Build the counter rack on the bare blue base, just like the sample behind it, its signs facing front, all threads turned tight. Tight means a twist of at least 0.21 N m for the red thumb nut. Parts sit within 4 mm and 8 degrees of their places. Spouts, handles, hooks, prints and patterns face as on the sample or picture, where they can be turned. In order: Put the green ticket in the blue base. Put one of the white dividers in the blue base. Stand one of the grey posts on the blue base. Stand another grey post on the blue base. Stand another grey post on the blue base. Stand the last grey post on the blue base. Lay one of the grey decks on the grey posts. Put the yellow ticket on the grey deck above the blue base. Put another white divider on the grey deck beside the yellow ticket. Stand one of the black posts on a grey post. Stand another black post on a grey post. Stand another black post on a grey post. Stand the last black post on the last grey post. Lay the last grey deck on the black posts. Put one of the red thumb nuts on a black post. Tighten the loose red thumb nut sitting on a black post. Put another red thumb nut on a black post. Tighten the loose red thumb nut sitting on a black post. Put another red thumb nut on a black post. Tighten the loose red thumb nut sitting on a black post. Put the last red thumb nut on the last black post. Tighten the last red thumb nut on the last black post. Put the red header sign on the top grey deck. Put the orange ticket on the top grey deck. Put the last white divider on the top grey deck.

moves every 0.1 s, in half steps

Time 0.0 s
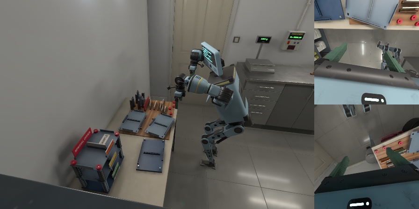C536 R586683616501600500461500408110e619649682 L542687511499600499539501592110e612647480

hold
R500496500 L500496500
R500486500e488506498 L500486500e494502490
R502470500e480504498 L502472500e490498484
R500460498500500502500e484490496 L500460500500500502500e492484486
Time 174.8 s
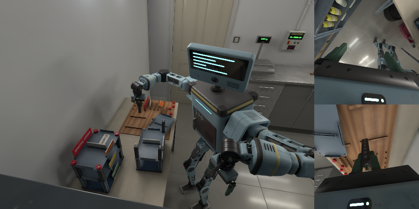C536 R462715540504598521401501514021e514661584 L570683349500600499463501593110e645629333

R524474384e449494447
R524474384500498500500
R524474384
R526474384498498498500e451482427
R526476386e455464421
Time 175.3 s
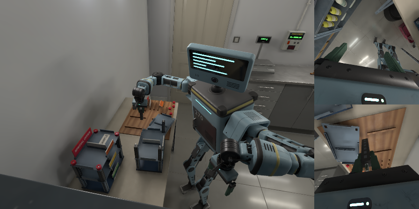C536 R469708508504598521401501513021e500659566 L570683349500600499463501593110e645629333

R524476390500498500500e461458419
R522478398e467456419
R519486416498498500500e477468432
R513494440
R507502464
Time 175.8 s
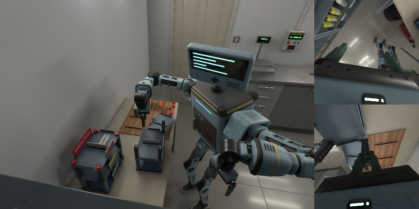C536 R475703483503598521401501511021e492650547 L570683349500600499463501593110e645629333

R504508482500500500500
hold
hold
R500500500
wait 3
R500502500
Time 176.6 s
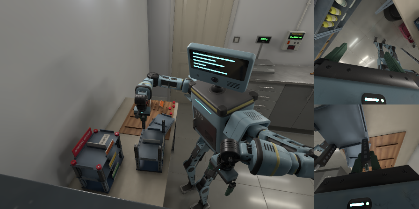C536 R475704481503598521401501511021e492650545 L570683349500600499463501593110e645629333

R500504502
R500508502
R500510500
R500510500
R500508500
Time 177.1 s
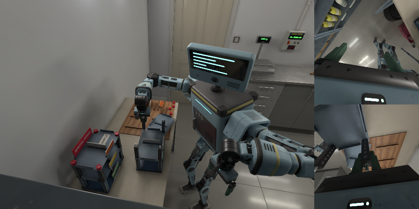C536 R475706481503598521401501511021e492651545 L570683349500600499463501593110e645629333

R500510500
R500510500
R500510500
R500510500
R500510500
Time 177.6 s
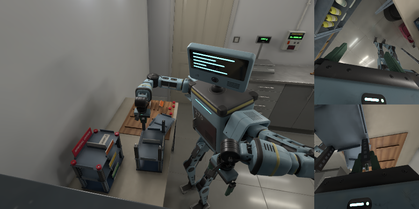C536 R475709481503598521401501511021e491653545 L570683349500600499463501593110e645629333

R500508500
R500508500
R500510500
R500510500
R500508500
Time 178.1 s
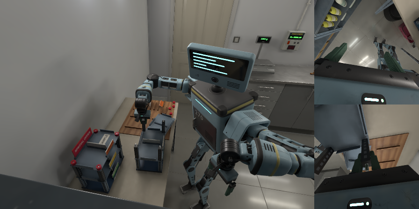C536 R475712481503598521401501511021e491654545 L570683349500600499463501593110e645629333

R500506500
hold
hold
R500500500
hold
hold
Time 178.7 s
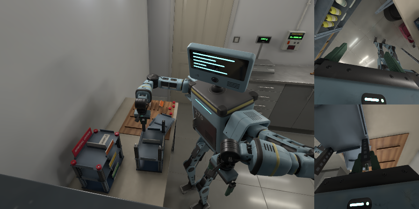C536 R475712481503598521401501511021e491654545 L570683349500600499463501593110e645629333

hold
R500500500500500500511
hold
hold
hold
hold
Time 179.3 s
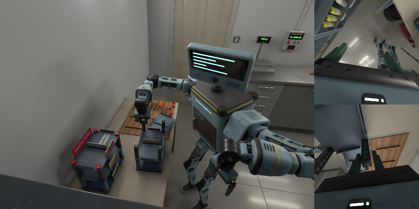C536 R475712481503598521401501511032e491654545 L570683349500600499463501593110e645629333

hold
hold
hold
hold
R500494500
R500484500
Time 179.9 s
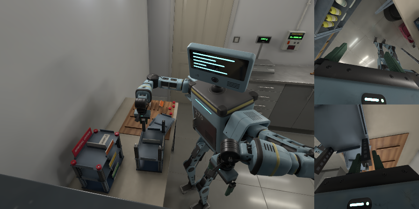C536 R475712481503598521401501511032e491654545 L570683349500600499463501593110e645629333

R500462500
R500442500
R502432504e506452504
R508434510500498500494e510446510
R518452522498490500500
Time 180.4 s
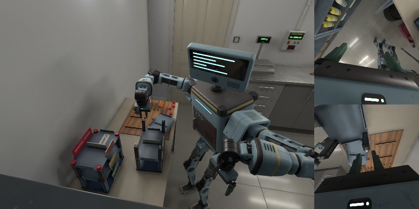C536 R477695483502598521400501509026e493645546 L570683349500600499463501593110e645629333

R527480536496478500500
R535510549494466498500
R541534557494458498500
R545558563492450498500
R547574565490442498500
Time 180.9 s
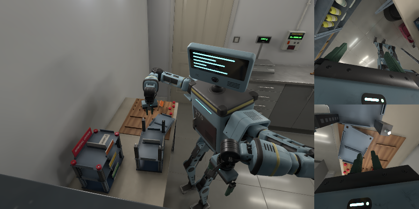C536 R486701496498599515403501477026e499649564 L570683349500600499463501593110e645629333

R549584563490440496500
R549588561492440494500
R549590561492440494500
R549588559492440494500
R547584559494442492500
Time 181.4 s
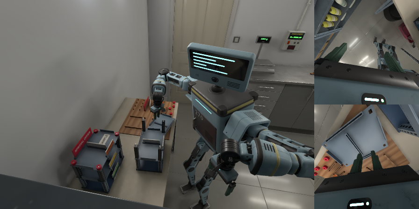C536 R501727514497600503435501424026e516660586 L570683349500600499463501593110e645629333

R543580555496448492500
R535568545496462494500
R527554534498478496500
R514536520
R506524508500498500500
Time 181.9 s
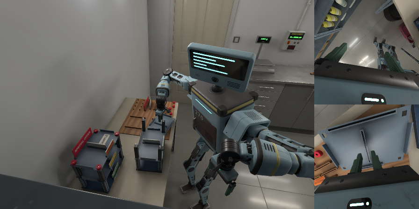C536 R508742524501600500456501410026e528663594 L570683349500600499463501593110e645629333

R502512502
hold
hold
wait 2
R500506500
R500514500
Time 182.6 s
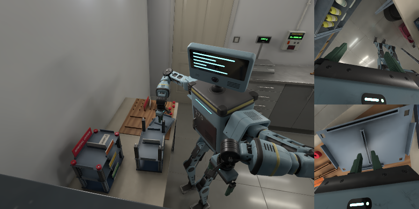C536 R509744524501600500456500410026e528663594 L570683349500600499463501593110e645629333

R498524500
R498530500
R500534500
R500536500e486504490
R500528500
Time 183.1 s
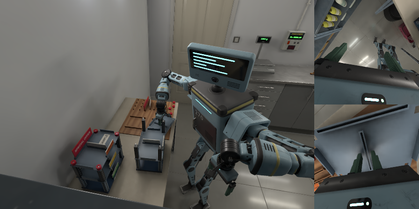C536 R509753524501600500456501410026e525665592 L570683349500600499463501593110e645629333

R500516498
R502508500
hold
hold
R498500500500500500474
hold
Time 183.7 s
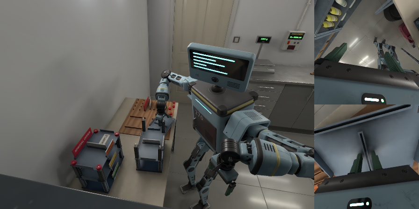C536 R509754524501600500456501410024e524665592 L570683349500600499463501593110e645629333

hold
hold
hold
hold
R500490500
R500476500
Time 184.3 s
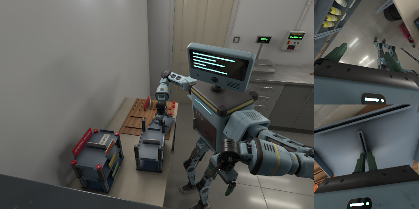C536 R509753524501600500456501410010e524665592 L570683349500600499463501593110e645629333

R500454500
R500436500
R492410498
R482392498
R478384498
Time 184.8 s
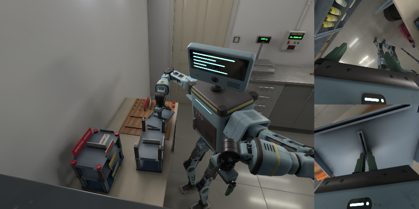C536 R506731524501600500456500410010e529661595 L570683349500600499463501593110e645629333

R480380498
R488380496
R498386492500502500500
R506404486500516500500
R508424482500530500500
